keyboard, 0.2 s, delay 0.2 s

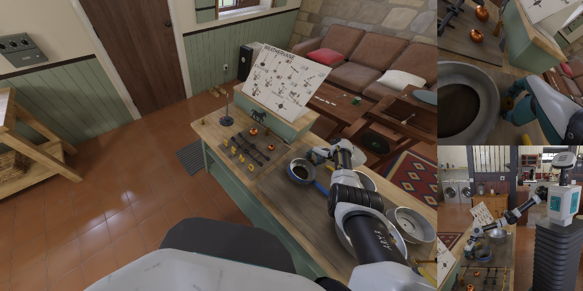R 512 706 441, 0 100 0, -16 0 99, 26, tips 15 25 124, 24 67 125, 6 66 125, -10 40 64, -21 39 57. Base. Camera 733, 0 79 62, 100 1 0

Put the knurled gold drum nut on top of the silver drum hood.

> d1 r28 s8 q3 x15 ring 0 0 -2 little -1 -1 0
